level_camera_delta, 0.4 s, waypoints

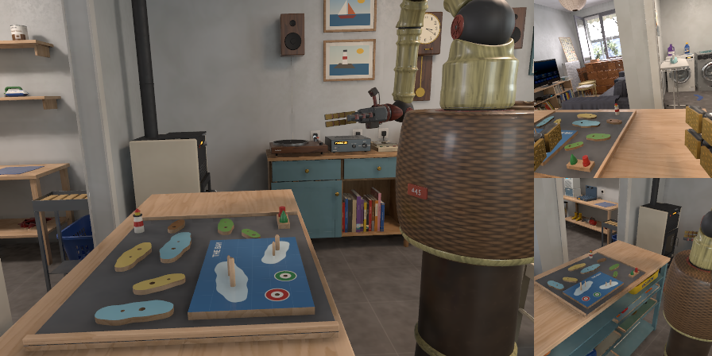R 230 85 1300, -93 6 -36, -35 11 93, 132. Base. Camera 368, -1 21 98, 100 3 0

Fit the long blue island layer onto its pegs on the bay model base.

R490501496500500499500 B553492500
